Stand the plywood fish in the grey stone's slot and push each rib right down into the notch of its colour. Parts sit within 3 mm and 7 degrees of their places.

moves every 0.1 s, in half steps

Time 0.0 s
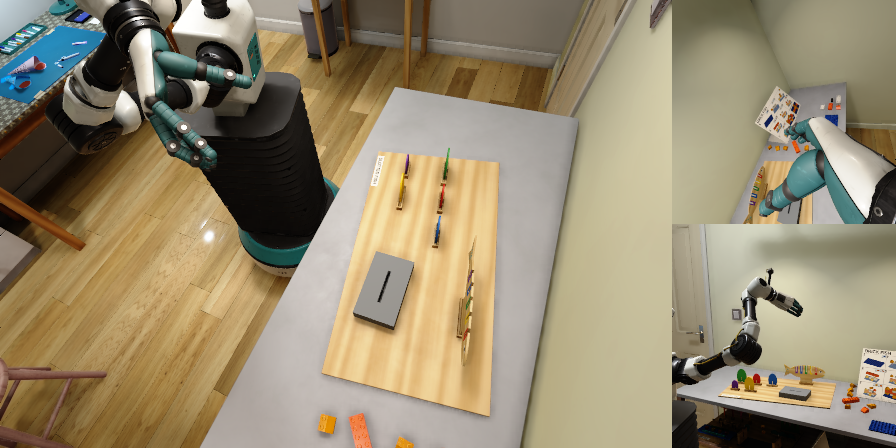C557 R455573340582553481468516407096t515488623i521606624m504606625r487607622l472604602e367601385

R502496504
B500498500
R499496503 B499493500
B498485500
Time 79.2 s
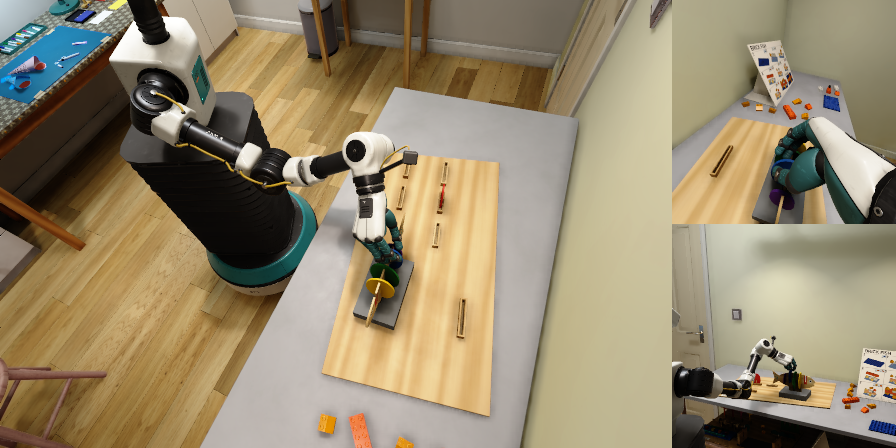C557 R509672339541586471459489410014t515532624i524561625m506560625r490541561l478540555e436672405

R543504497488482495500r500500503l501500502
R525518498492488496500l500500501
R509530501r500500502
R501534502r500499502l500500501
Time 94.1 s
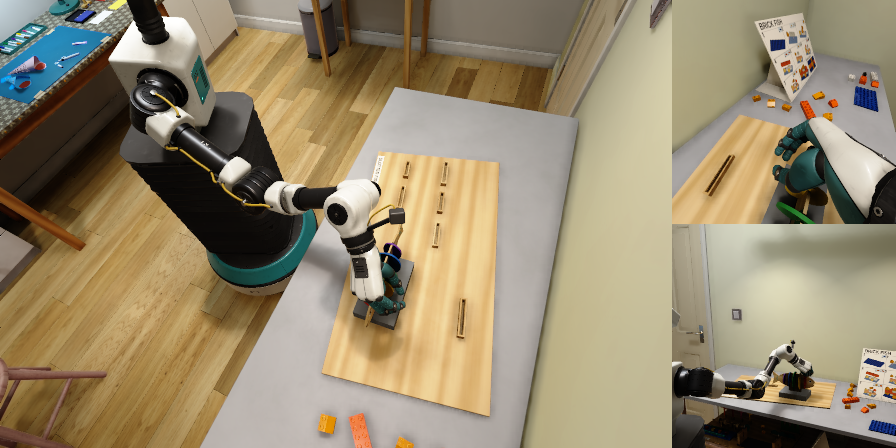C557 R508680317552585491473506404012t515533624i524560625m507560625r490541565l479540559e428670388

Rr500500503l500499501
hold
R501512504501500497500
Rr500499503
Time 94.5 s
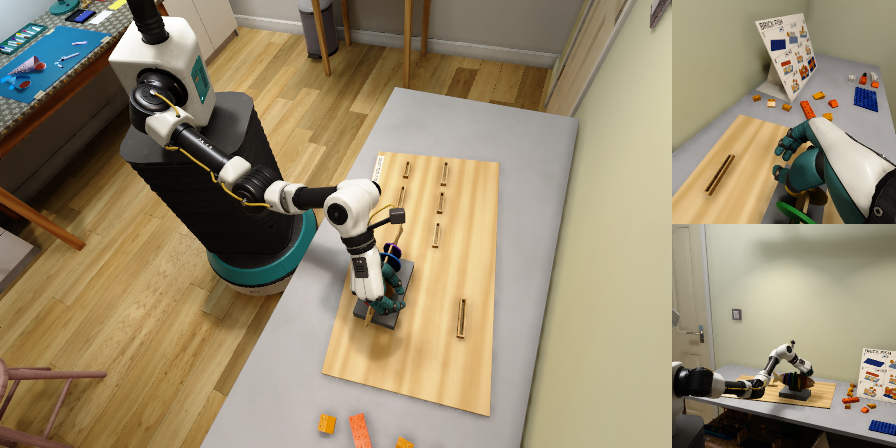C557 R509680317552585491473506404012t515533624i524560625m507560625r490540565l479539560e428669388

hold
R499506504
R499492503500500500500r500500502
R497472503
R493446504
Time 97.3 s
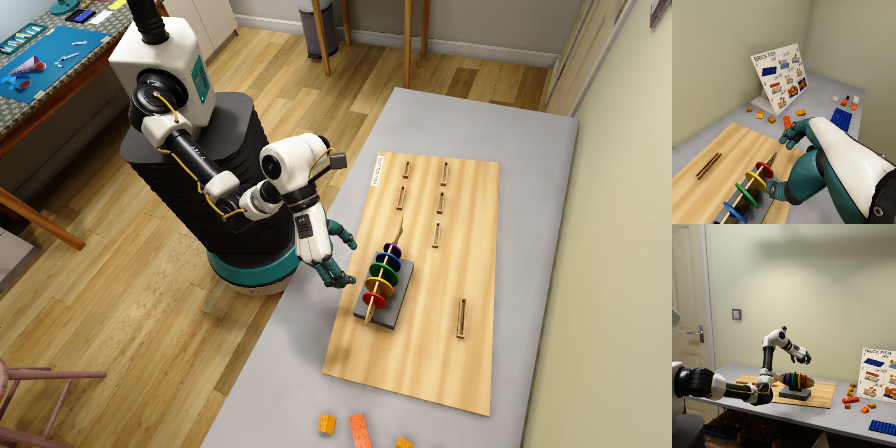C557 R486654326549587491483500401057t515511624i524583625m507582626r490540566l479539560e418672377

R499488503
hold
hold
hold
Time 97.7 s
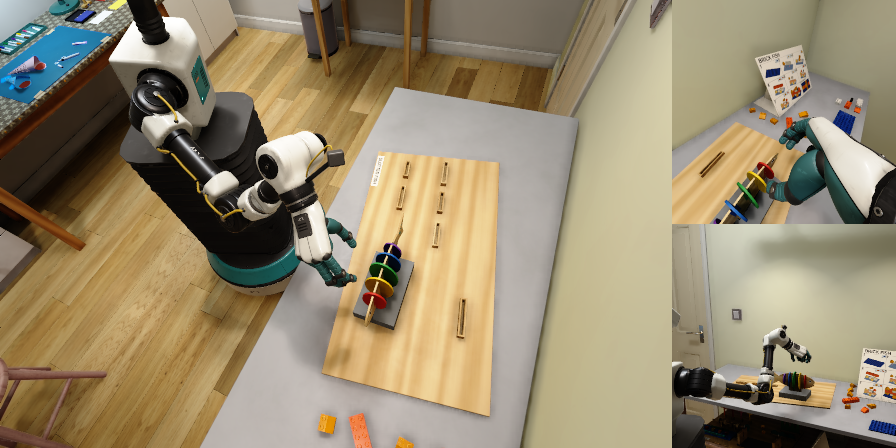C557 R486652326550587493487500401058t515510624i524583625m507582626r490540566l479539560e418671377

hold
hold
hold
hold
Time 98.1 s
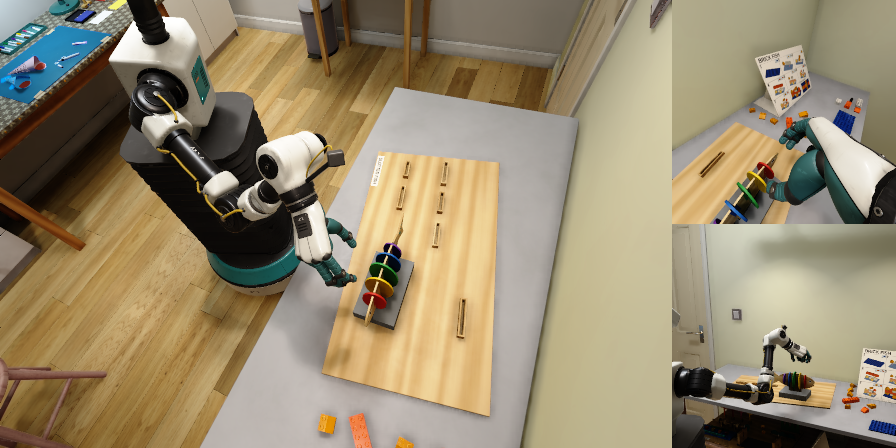C557 R486652326550587493487500401058t515510624i524583625m507582626r490540566l479539560e417671377

hold
hold
hold
hold
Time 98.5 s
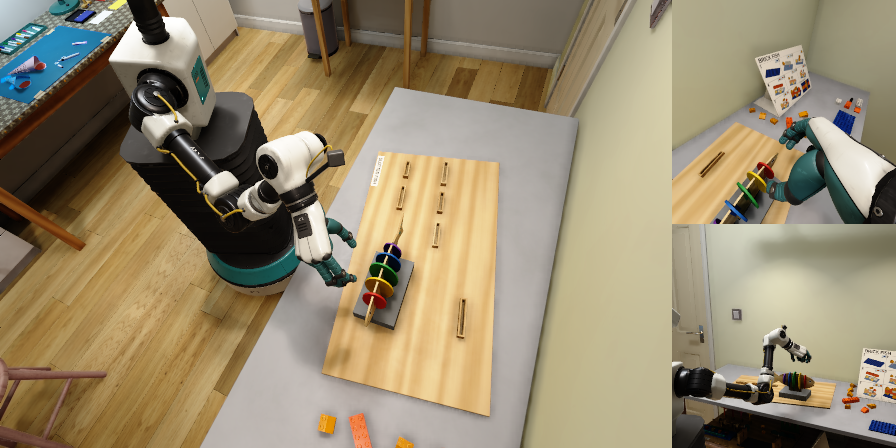C557 R486652326550587493487500401058t515510624i524583625m507582626r490540566l479539560e418671377

done
